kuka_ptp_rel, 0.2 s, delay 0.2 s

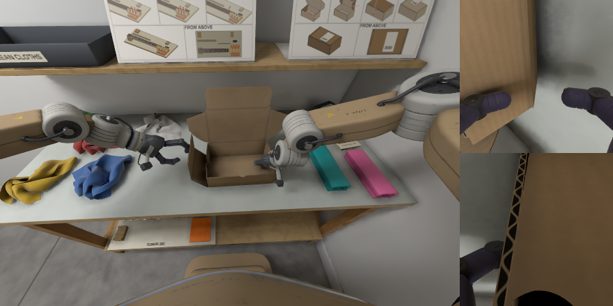R joints 97 19 -115 106 -63 -33 85, 472 -171 811, 51 0 -86, 0 100 0, 5, tips 0 -14 131, 0 7 129. L joints 90 47 -100 97 -36 15 60, 469 144 882, 19 -69 -70, -3 71 -71, 44, tips 0 31 130, 0 -30 130. Torso joints 443. Base. Head -3 49. Camera 105 -3 1309, 65 -3 -76, -5 -100 0

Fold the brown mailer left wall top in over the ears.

R: GRIP(0.0)
R: SET_thumb({thumb_x 0.0, thumb_y 1.0, thumb_z -1.0})
L: PTP_REL {A1 0.14, A2 -4.81, A3 0.15, A4 -1.25, A5 -0.45, A6 -2.34, A7 2.76}
L: GRIP(43.8)
L: SET_index({index_x 0.0, index_y 1.1, index_z 1.0})
